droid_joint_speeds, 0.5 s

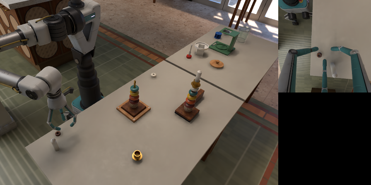R joints 94 107 -95 122 -93 83 -131, 304 -458 71, 0 0 -100, 83 -55 0, 52, tips 0 -32 199, 28 16 199, -28 17 200. Torso joints 261. Base. Camera 912 -789 864, -37 63 -68, 84 54 5

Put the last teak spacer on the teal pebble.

[-0.01, 0.08, -0.17, -0.07, -0.08, -0.16, -0.11, 0.70, 0.000, 0.000, 0.000, 0.000, 0.000, 0.000, 0.000, 0.000, 0.000, 0.000, 0.000, 0.000, 0.000]
